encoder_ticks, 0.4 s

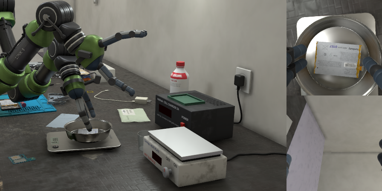R joints -2 45 91 4 -96 -4, 847 -171 299, 98 13 -17, 17 2 99, 126, tips 0 -75 145, 12 74 147, -12 74 147. L joints -26 28 99 7 -88 139, 631 -18 78, 27 22 -94, 47 -88 -7, 83, tips 0 52 146, 12 -49 147, -12 -49 147. Torso joints 444. Camera 1222 -1067 461, -35 90 -24, 93 37 2
2022,2562,3082,2090,959,2007,126,0,-75,145,12,74,147,-12,74,147,1747,2372,3178,2132,1051,3629,83,0,52,146,12,-49,147,-12,-49,147,444

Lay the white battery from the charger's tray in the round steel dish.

2022,2562,3082,2090,958,2007,126,0,-74,146,12,74,147,-12,74,147,1747,2464,3185,2132,953,3641,95,0,57,146,12,-56,147,-12,-55,147,444
